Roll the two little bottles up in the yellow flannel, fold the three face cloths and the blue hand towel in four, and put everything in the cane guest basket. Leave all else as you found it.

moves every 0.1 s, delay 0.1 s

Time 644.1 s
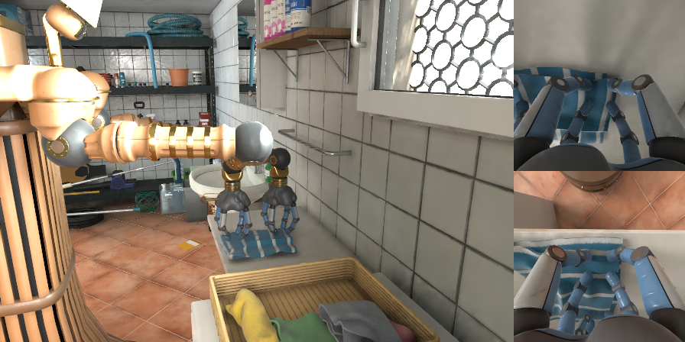C514 R476646573498600500550501587046t500467679i533500678m500533679r467500679e495540477 L521646586500600500550500587046t500533679i533500679m500468679r467500679e437564647

L497501496
L498501496
hold
Rm500501501 L499500499
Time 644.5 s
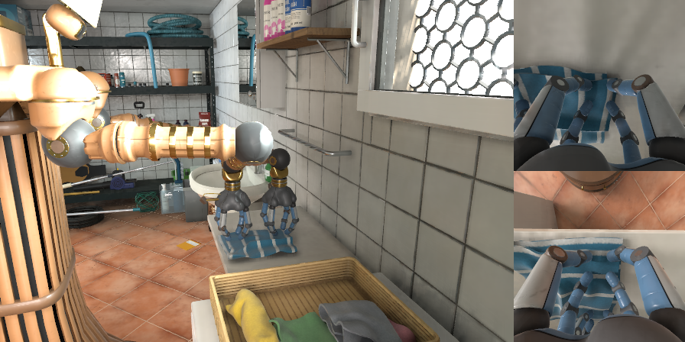C514 R476646573498600500550501587046t500468679i533500678m500533679r467500679e495540477 L520646585500600500550500587045t500533679i533500679m500468678r467500679e438564647

Rt500499500 Lm500498501
Rt500503500i498500500m500498500r503500500 Lt500497500i497500500m500502501r502500501
R499501500t500505500i496500500m500495500r505500500 L499501500t500495500i495500500m500504500r504500500
R499502499m500495500r506500500 L499502500t500495500i495500500m500505500r505500500
R499503499t500505500i496500500m500495500r506500500 L499502500t500495500i495500500m500506500r506500500
Rt500505500i496500500m500494499r506500499 L499502500t500495500i494500500r505500500
